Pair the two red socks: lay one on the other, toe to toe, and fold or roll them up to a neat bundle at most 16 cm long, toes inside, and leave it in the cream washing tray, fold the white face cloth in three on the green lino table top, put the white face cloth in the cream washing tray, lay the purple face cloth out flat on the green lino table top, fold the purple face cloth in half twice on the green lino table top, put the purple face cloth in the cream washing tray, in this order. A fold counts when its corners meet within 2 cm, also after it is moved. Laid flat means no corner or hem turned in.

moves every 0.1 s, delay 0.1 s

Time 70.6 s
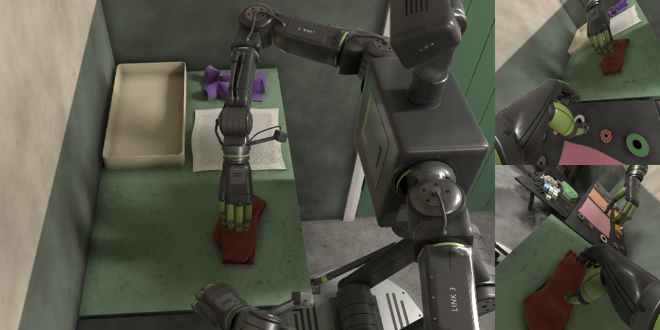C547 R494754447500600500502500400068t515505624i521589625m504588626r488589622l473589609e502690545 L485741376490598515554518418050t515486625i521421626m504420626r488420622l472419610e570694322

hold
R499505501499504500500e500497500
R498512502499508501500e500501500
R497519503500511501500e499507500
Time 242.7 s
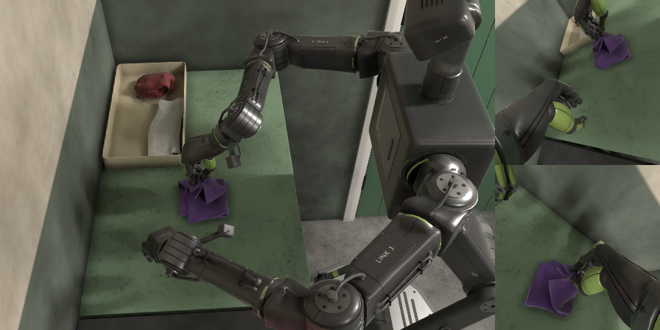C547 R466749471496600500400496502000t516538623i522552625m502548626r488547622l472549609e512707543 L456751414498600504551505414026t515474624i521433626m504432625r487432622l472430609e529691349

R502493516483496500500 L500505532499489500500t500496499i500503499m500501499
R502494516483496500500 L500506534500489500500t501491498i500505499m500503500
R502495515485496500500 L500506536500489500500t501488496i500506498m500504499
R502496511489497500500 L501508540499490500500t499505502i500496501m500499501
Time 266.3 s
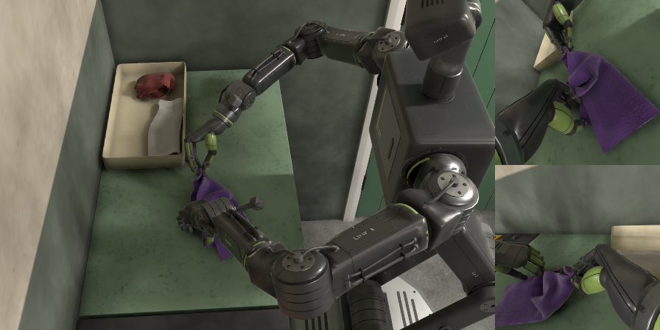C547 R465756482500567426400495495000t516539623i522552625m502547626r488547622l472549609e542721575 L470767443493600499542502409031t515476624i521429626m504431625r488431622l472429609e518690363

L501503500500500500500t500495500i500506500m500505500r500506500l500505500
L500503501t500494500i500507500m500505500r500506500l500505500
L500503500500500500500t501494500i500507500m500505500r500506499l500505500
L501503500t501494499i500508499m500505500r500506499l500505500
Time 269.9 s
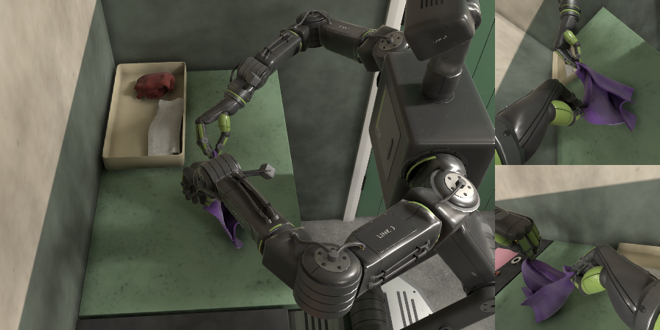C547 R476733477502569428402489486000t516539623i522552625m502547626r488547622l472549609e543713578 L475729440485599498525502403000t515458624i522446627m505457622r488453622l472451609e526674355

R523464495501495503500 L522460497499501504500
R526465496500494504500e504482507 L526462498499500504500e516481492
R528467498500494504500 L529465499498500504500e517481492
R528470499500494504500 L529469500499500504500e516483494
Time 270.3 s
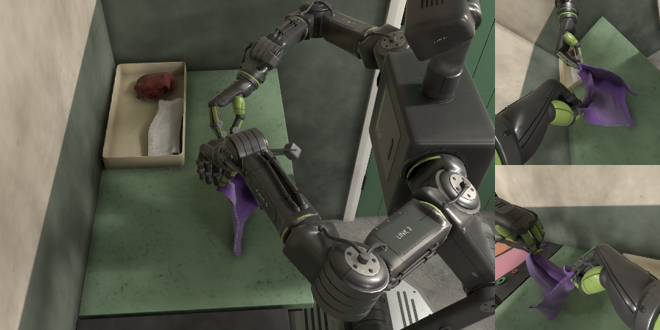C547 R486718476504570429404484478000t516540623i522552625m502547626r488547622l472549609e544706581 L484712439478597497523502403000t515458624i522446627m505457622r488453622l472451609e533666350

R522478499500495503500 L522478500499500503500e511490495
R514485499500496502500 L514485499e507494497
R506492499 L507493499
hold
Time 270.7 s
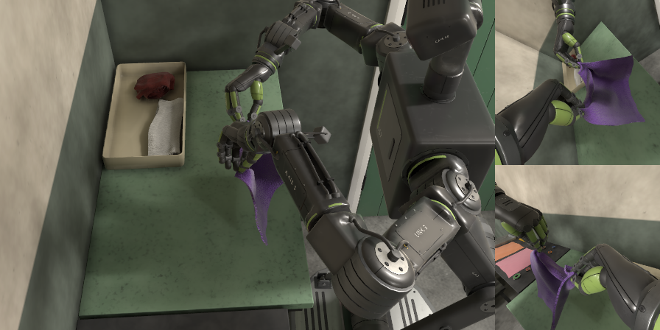C547 R495708475506571430406479471000t516540623i522552625m502547626r488547622l472549609e546701583 L494702439473596495523501403000t515458624i522446627m505457622r488453622l472451609e539661348

hold
hold
hold
hold
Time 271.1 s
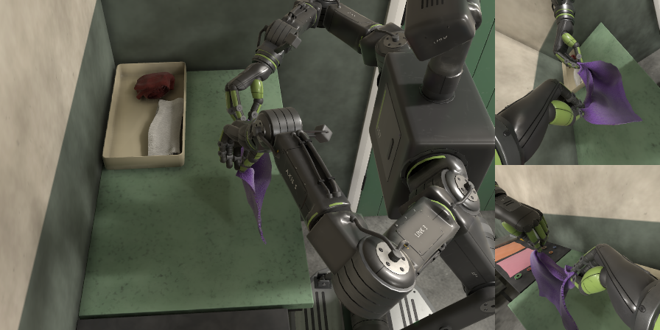C547 R495707475506571430407479471000t516540623i522552625m502547626r488547622l472549609e546701583 L494702439474596495523501403000t515458624i522446627m505457622r488453622l472451609e539661348

hold
hold
hold
hold
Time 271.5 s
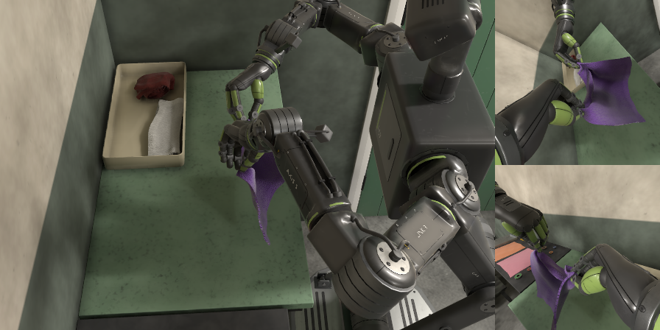C547 R496707475506571430407479471000t516540623i522552625m502547626r488547622l472549609e546701583 L494702439473596495523501403000t515458624i522446627m505457622r488453622l472451609e539661348

hold
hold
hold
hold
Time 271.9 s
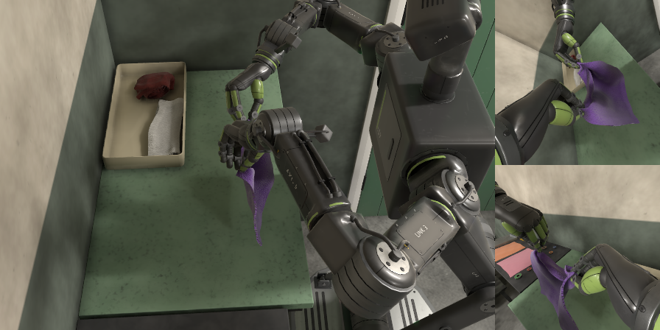C547 R496707475506571430407479471000t516540623i522552625m502547626r488547622l472549609e546701583 L494702439474596495523501403000t515458624i522446627m505457622r488453622l472451609e539661348

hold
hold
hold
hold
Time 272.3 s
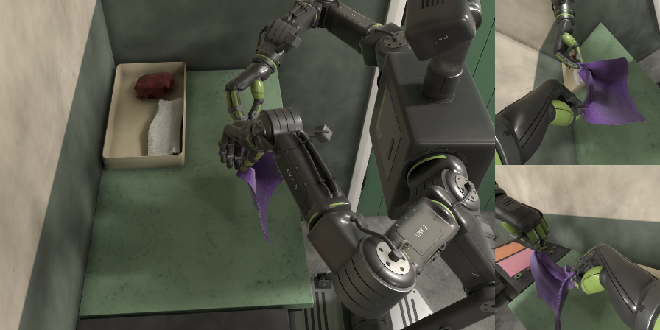C547 R496707475506571430407479471000t516540623i522552625m502547626r488547622l472549609e546701583 L494702439473596495523501403000t515458624i522446627m505457622r488453622l472451609e539661348

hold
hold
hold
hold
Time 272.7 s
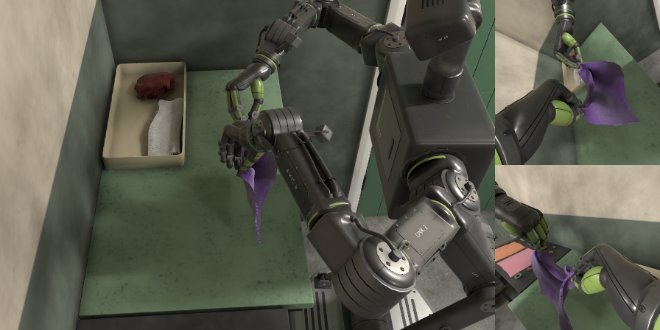C547 R496707475506571430407479471000t516540623i522552625m502547626r488547622l472549609e546701583 L494702439473596495523501403000t515458624i522446627m505457622r488453622l472451609e539661348

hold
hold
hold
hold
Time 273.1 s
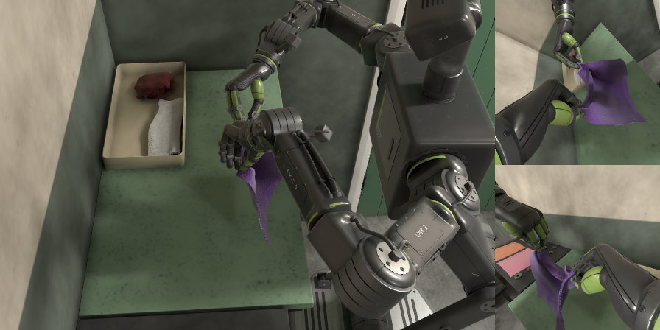C547 R496707475506571430407479471000t516540623i522552625m502547626r488547622l472549609e546701583 L494702439473596495523501403000t515458624i522446627m505457622r488453622l472451609e539661348

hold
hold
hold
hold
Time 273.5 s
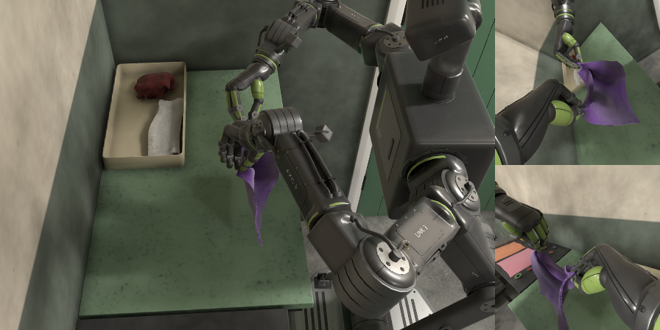C547 R496707475506571430407479471000t516540623i522552625m502547626r488547622l472549609e546701583 L494702439473596495523501403000t515458624i522446627m505457622r488453622l472451609e539661348

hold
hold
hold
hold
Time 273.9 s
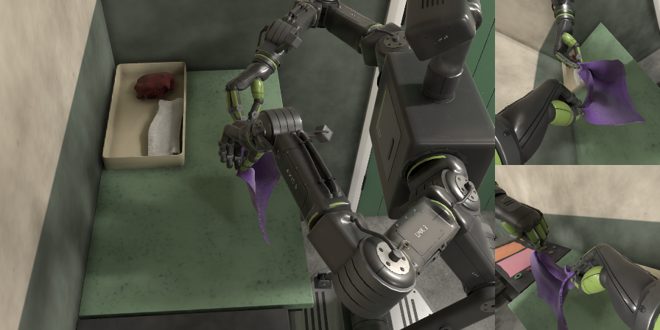C547 R496707475506571430407479471000t516540623i522552625m502547626r488547622l472549609e546701583 L494702439473596495523501403000t515458624i522446627m505457622r488453622l472451609e539661348

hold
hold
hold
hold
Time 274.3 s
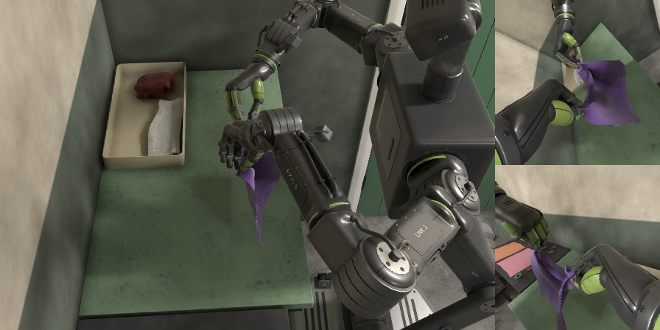C547 R496707475506571430407479471000t516540623i522552625m502547626r488547622l472549609e546701583 L494702439473596495523501403000t515458624i522446627m505457622r488453622l472451609e539661348

R501500499 L501500500
R499505500499501500500 L499505499
R496511501499501499500 L496512498
R491521502499501497500 L491522496501500499500
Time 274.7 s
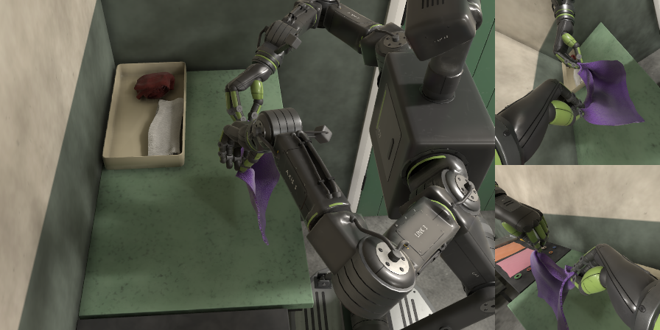C547 R495709475506570429406480472000t516540623i522552625m502547626r488547622l472549609e547702583 L494704438473596495523501403000t515458624i522446627m505457622r488453622l472451609e538662348

R486530502498502497500 L486531495501500498500
R482534502498502497500 L481536495501500497500
R479534501499502497500 L478537495500501497500e488516504
R476534501499502497500 L475538496500501498500e486515507
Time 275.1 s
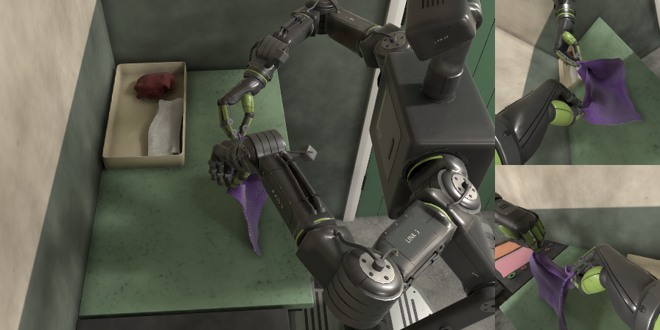C547 R489720476507568427405483474000t516540623i522552625m502547626r488547622l472549609e547707582 L488715437476597496523502403000t515458624i522446627m505457622r488453622l472451609e535668348

R474533500499502498500 L473536497501500499500e485517508
R471532500499503498500 L470535497501500499500
R470530499500503498500 L469533496500500499500
R469528499500504498500 L468532496500500499500
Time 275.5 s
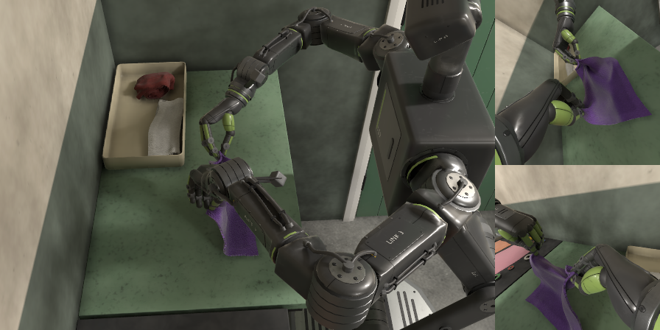C547 R477735476508567426403487478000t516540623i522552625m502547626r488547622l472549609e543713578 L475732436480598497522502403000t515458624i522446627m505457622r488453622l472451609e529676351

R469526498500504498500 L467531497500500499500
R468525499501504498500 L466529497500500499500
R467523499501504498500 L466528497501500499500e483520521
R465520499501503498500e481508478 L464526497
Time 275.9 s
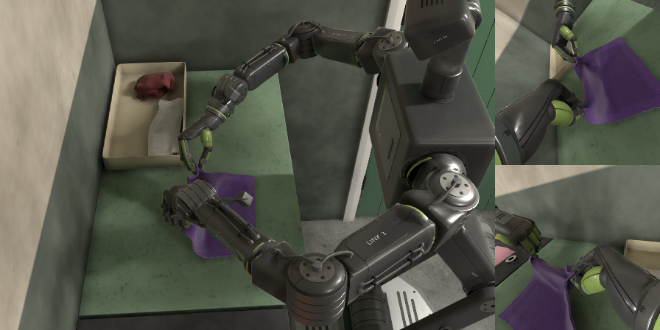C547 R462747476507567426402490482000t516540623i522552625m502547626r488547622l472549609e536719571 L460746435482598497522501403000t515458624i522446627m505457622r488453622l472451609e522685358

R464517499501503498500e480504476 L463522497
R466511499500503499500 L466517498
R472510499 L471515497
R480504499 L479508498
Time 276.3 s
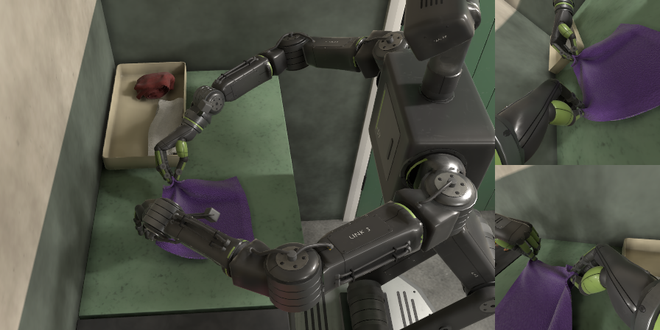C547 R447756475506567426401494486000t516540623i522552625m502547626r488547622l472549609e529722561 L444756434483599498522502403000t515458624i522446627m505457622r488453622l472451609e515694369

R489501500 L489504499
R496499500 L496501499
hold
hold
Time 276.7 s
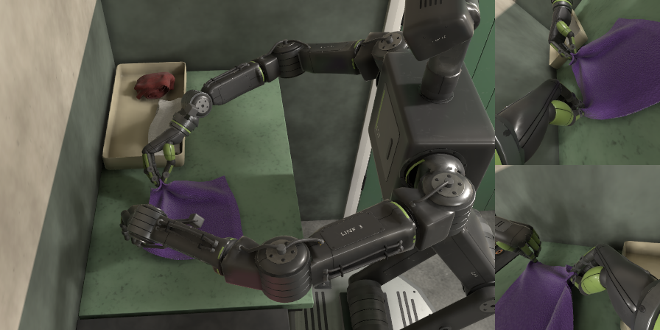C547 R440757475505567426401493487000t516540623i522552625m502547626r488547622l472549609e526723556 L437759433483599498523502403000t515458624i522446627m505457622r488453622l472451609e512698375

R501499500501501500500
L501499500499500500500
hold
hold
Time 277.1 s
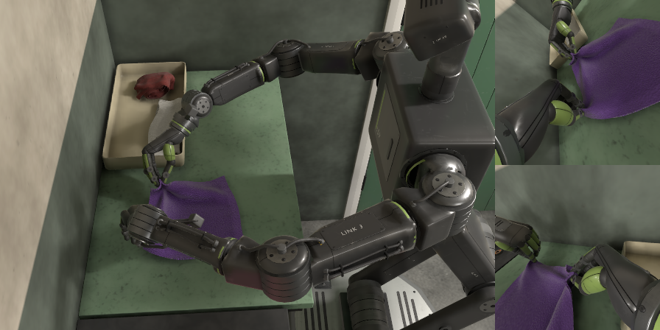C547 R440757475505567426401493488000t516540623i522552625m502547626r488547622l472549609e525723556 L437759433483598498523502403000t515458624i522446627m505457622r488453622l472451609e512698375

R502498501t503527487i498484492m503492495r500503500l500503501
R501498502t501507497i499500498m502507499r499512501l498513502
Rt500485502i500517500m500521500r499520501l499520501
R501499501t499478503i502519500m499524500r500521500l500521500 L501499499501500499500
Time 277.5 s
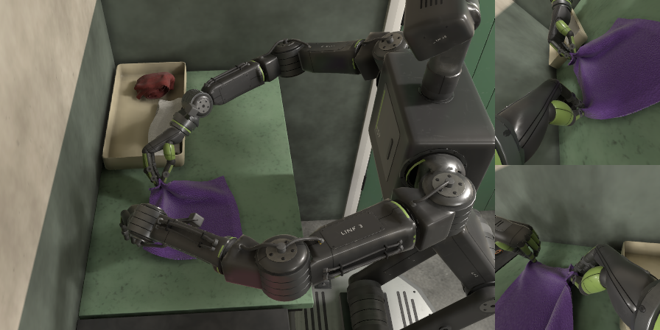C547 R440757475505567426401493488000t516541622i519555626m505549626r487551622l471553610e526723557 L437759433483598497523501403000t515458624i522446627m505457622r488453622l472451609e512698375

R500499502t498476502i501519499m500519499r501513499l501512499 L501501499501500498500
R500498502t499488500i500509499m500510499r501509499l501508499 L501503501501500497500
R500497501t500497500i500502500l501505499 L502503501
R500495502501500501500 L502504500500500498500
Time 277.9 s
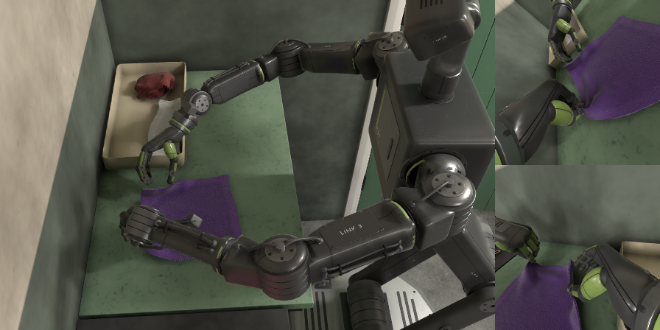C547 R440757476505567426401493488041t515518624i521576625m504574625r488571622l471573610e526723557 L437760433486599499523502403000t515458624i522446627m505457622r488453622l472451609e512699376

R500493504503500501500t500501500m500500501 L501504499500500498500
R501491505504499500500r500501500 L501504500501500498500
R501491504504498500500 L501503500501500498500
R502493501505497501500
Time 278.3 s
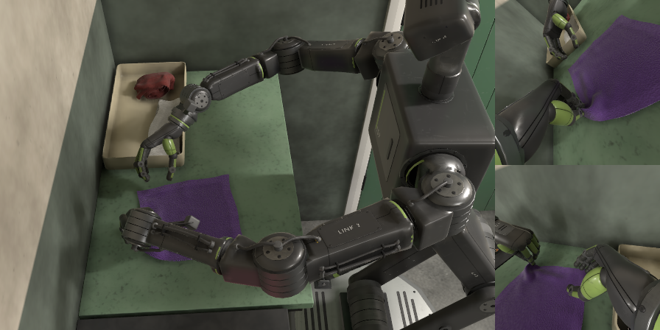C547 R439755478505570429401493487040t515519624i521575625m504575626r488574622l472577609e525721557 L437762433489599499523502403000t515458624i522446627m505457622r488453622l472451609e511701378

R503493500507495502500 L502501499
R505491499510493502500 L502501499
R505488498512492503500 L502501499
R506488498513491503500 L502501500500500499500
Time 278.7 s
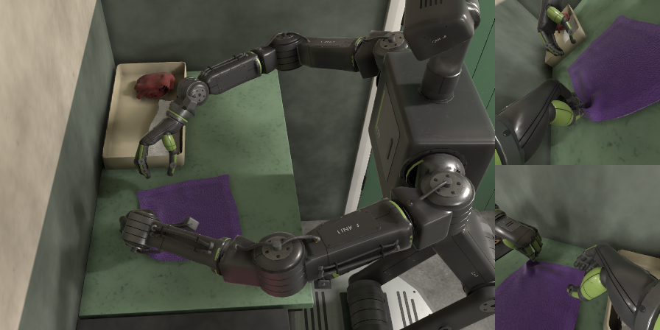C547 R440752479508577437402493479040t515519624i521574625m504575626r488575622l472577609e523717557 L437764433490599499523502403000t515458624i522446627m505457622r488453622l472451609e511701379

R506489498513490503500 L502501500
R505489498513490504500 L502501500
R505493498512490504500 L501501500
R506497497511489505500
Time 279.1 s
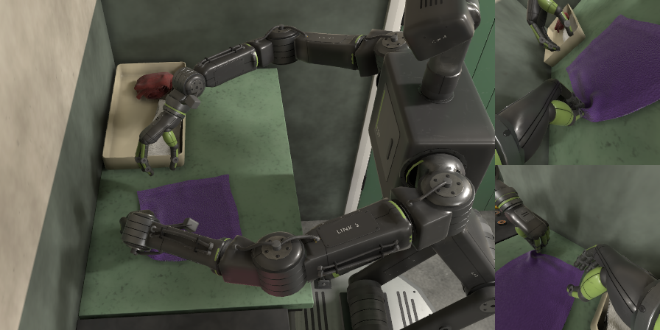C547 R442748479511588455407494464040t515519624i521574625m504575626r488575622l472577609e520711556 L437765433491600499523501403000t515458624i522446627m505457622r488453622l472451609e511702379

R506500495510488506500e493491493
R505501494510488506500e494494492
R505502494510488506500e495496492
R506503494509488506500
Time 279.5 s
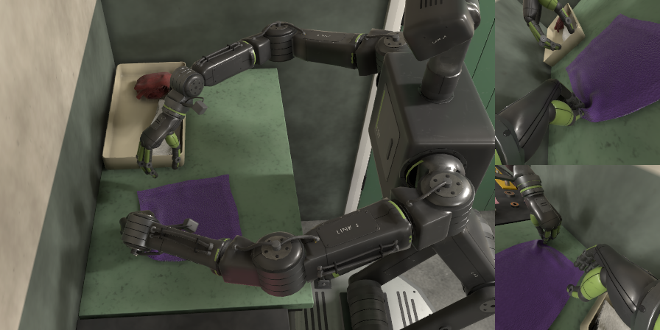C547 R444749477510595472415493447040t515519624i521574625m504575626r488575622l472577609e518708553 L437765433491600499523501403000t515458624i522446627m505457622r488453622l472451609e511702380

R506503494509487507500
R506503495509487507500
R506503495509488506500
R506503495509488506500
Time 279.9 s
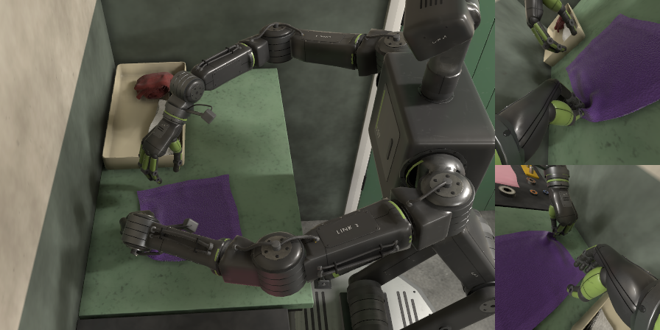C547 R446751476504599487428494431040t515519624i521574625m504575626r488575622l472577609e516707551 L437765433491600499523501403000t515458624i522446627m505457622r488453622l472451609e511702380

R506503494509488506500
R506503495509488506500
R505502496507491505500
R504501497505494504500 L502499500
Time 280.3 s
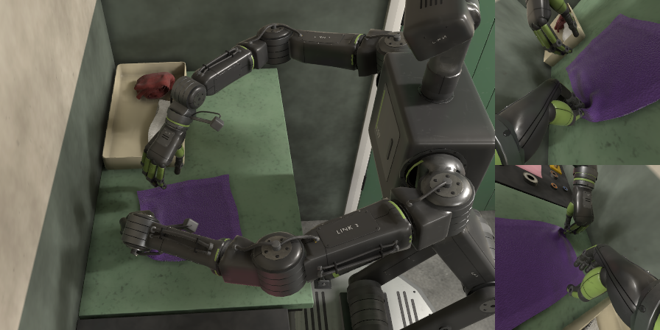C547 R448753474496600501442498419040t515519624i521574625m504575626r488575622l472577609e515706549 L437765433491600499523502403000t515458624i522446627m505457622r488453622l472451609e511702380

R503500498503496502500
R502499499
hold
hold
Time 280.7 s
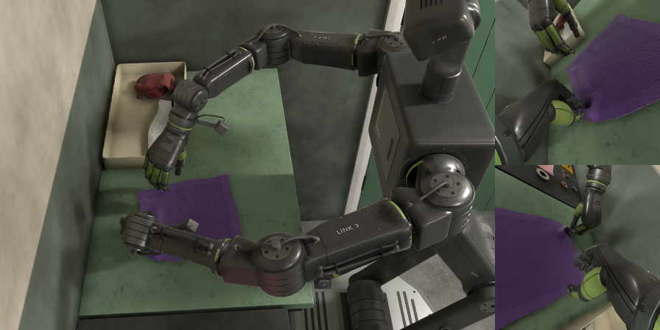C547 R448754473493600505447501415040t515519624i521574625m504575626r488575622l472577609e514705548 L437765433491600499523502403000t515458624i522446627m505457622r488453622l472451609e511702380

hold
hold
R501499501
L502498501
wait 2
L501499500500500499500
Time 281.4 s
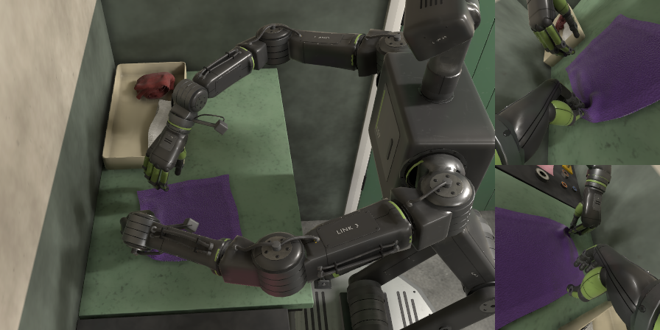C547 R448753473493600505447501415040t515519624i521574625m504575626r488575622l472577609e514705548 L437765433491600499523502403000t515458624i522446627m505457622r488453622l472451609e511702380

L501502500501500498500t504468483i497522490m500501499r499497500l500497501
L501505500503500497500t502490494i498504497m500492501r499489501l498487502
L502505499503500496500t500515500i499486499m499474503r499478502l499480501
L502503498502500496500t501523500i499482499m499471503r500479500l500479500
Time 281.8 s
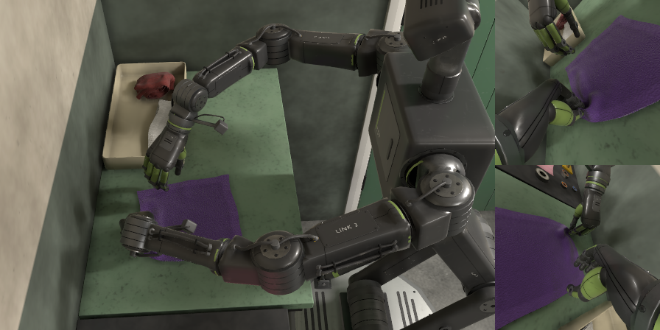C547 R448754473493600505447501415040t515519624i521574625m504575626r488575622l472577609e514705548 L437766433494600501523503403000t514458624i521444627m504455622r487450622l471447610e510704382

L502501497502500497500t501527501i500481498m500477502r501486499l501488499
L503501496501500498500i500484498r501491498l502493499
L503501494500500499500t500511500i500489498l501495499
L503501493i500493499l501496499
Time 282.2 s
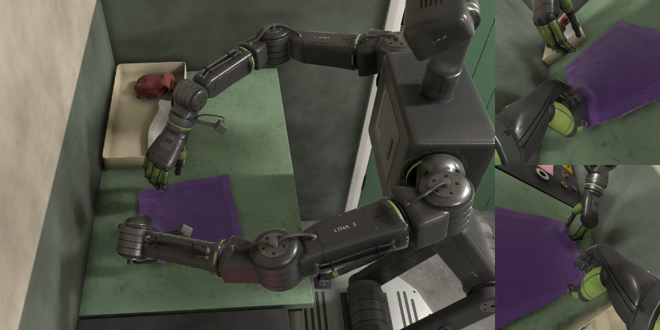C547 R448754473493600505447501415040t515519624i521574625m504575626r488575622l472577609e514705548 L437767432499600504523505403039t515480624i521425624m504426625r487428622l472427610e510705384

L503500493i500499501r500499500
L504500493t500495500m500501500r500502500l500502500
L503500493t501484499i500508501m500503500
L503501494t502474495i500513499m500506499
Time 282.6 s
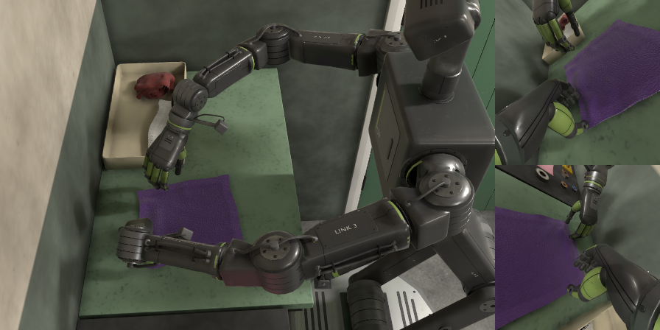C547 R448753474493600505447501415040t515519624i521574625m504575626r488575622l472577609e514705548 L438767430499600504523504403044t515482623i521420625m504426625r488426621l472424609e511705382

L503500494t502473493i500514498m500506498
L503499494t501485496i500509499m500506499r500504500l500503500
L503493496t500500501i500503500r500506500l500505500
R502498501 L503486498499500500500t499507504i500500501r500506500l500506500
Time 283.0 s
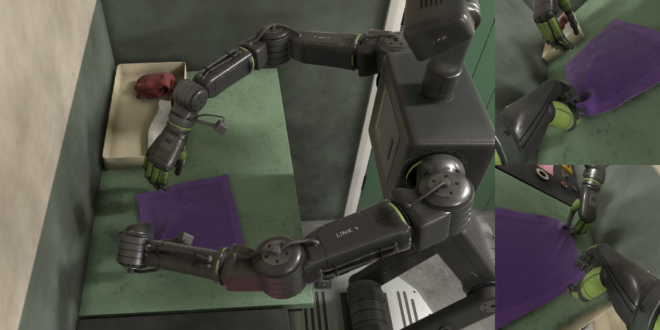C547 R448754473493600505447501415040t515519624i521574625m504575626r488575622l472577609e514705548 L438768427499600504523504403007t517455618i521433624m504432623r488428621l472426609e511706380

R505498502499503500500 L504485499499497500500t499509504i500499501m500501501r500505500l500505500
R508498503498506499500 L506486501499494500500t499507503l500504500
R512499504497509497500 L509484502498490499500t500505502m500501501r500503500e505483484
R515499506497511496500 L512480503498486499500t499517502i500493501m500491501r500490500l500490500
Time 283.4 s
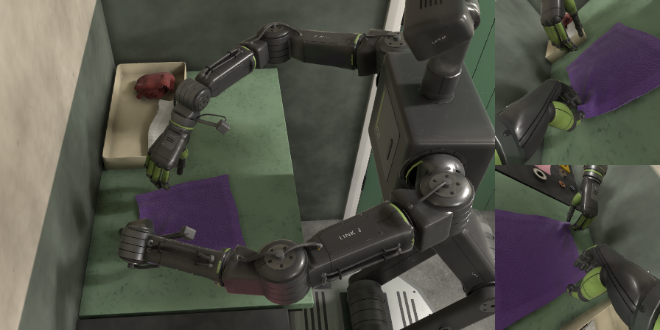C547 R450753474494600504444500417040t515519624i521574625m504575626r488575622l472577609e515705550 L440762427499600503527503404015t516464623i521432625m504434624r488435621l472433609e513702375

R516499507497511496500 L516481504498484500500
R514499506498510497500 L518486504499483500500i500495500
R510499505499508498500 L519492504500482500500t500505500
R508500504500505500500e502497505 L520496504500482500500e508476488
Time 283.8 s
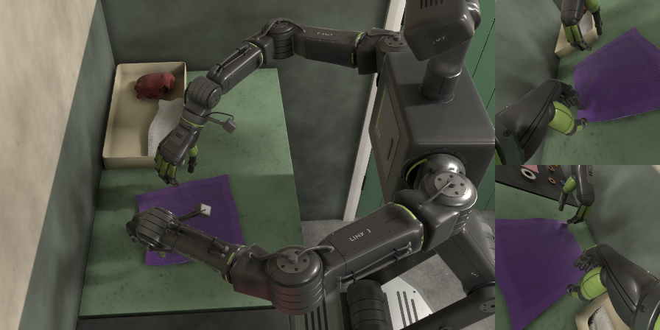C547 R456753476499600500431500428040t515519624i521574625m504575626r488575622l472577609e518706555 L446756428500600500548500412038t515479625i521426626m504426625r488426621l472424610e517692365

R507500504500504500500 L521497505500482500500
R507498504500505500500 L521496505500482500500
R507498504500505500500 L521496505500482500500
R507499504500504500500 L521497505500482500500e504484499
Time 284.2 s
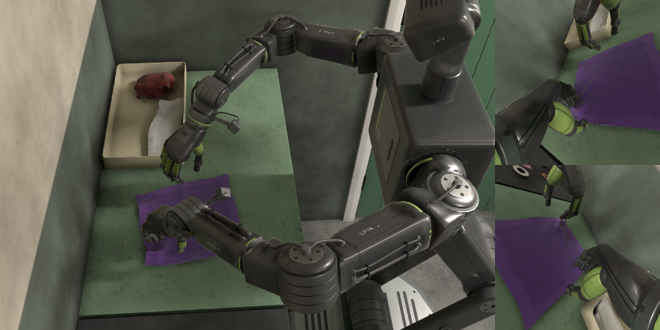C547 R459753478500600500425500433040t515519624i521574625m504575626r488575622l472577609e520705558 L455755430500600499570500429040t515480624i521426625m504425625r488425621l472423610e520680361

R507499504500504500500 L522498505501481499500e503495497
R507499503500505500500 L521498504501481500500e502500497
R507499503500505500500 L520497505500482500500
R507500504500504500500 L519497505500482500500
